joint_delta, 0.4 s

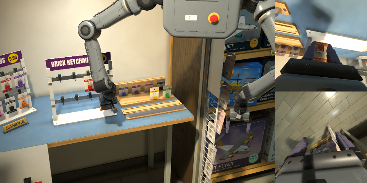R joints -46 26 -23 102 0 -50 34, 50 -240 27, 0 0 -100, 0 100 0, 94. L joints 5 65 -111 87 55 -36 101, 131 506 72, 54 28 -79, -47 88 -1, 41. Torso joints 675. Base. Camera -1506 30 992, 89 16 -44, 17 -99 -1

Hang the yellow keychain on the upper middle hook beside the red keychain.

R500500500501500499500500 L483442505561589429377500 B500500500
